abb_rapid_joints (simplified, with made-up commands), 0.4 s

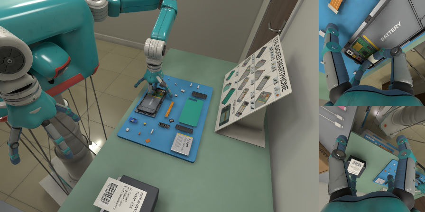R joints 88 54 -62 121 103 -97 -3, 356 -150 223, 0 0 -100, 0 100 0, 126, tips 0 -73 123, 72 0 123, 0 72 123, -72 0 123. L joints 62 81 -83 135 -106 70 -4, 309 316 27, 0 0 -100, 27 -96 0, 13, tips 0 14 110, 86 0 116, 0 -13 110, -87 0 116. Torso joints 464. Camera 692 -221 592, -38 60 -70, 81 59 6
T_ROB_R: MoveAbsJ [87.8,53.6,-61.6,121.0,103.0,-96.8,-2.9], v10, fine, tool0;
T_ROB_R: g_MoveTo 126.1;
T_ROB_R: Set_thumb [0.0,-72.6,123.2];
T_ROB_R: Set_index [72.4,0.0,123.3];
T_ROB_R: Set_middle [0.0,72.4,123.3];
T_ROB_R: Set_ring [-72.4,0.0,123.3];
T_ROB_L: MoveAbsJ [62.5,81.0,-82.6,134.6,-106.3,69.6,-4.2], v10, fine, tool0;
T_ROB_L: g_MoveTo 13.4;
T_ROB_L: Set_thumb [0.0,13.7,110.5];
T_ROB_L: Set_index [86.1,0.0,116.0];
T_ROB_L: Set_middle [0.0,-13.1,110.2];
T_ROB_L: Set_ring [-86.7,0.0,115.8];
Set_torso [464.0];

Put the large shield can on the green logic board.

T_ROB_L: MoveAbsJ [62.4,81.0,-82.6,134.6,-106.3,69.5,-4.2], v10, fine, tool0;
T_ROB_L: g_MoveTo 18.8;
T_ROB_L: Set_thumb [0.0,16.7,110.5];
T_ROB_L: Set_index [88.6,0.0,114.6];
T_ROB_L: Set_middle [0.0,-15.9,110.3];
T_ROB_L: Set_ring [-89.2,0.0,114.3];
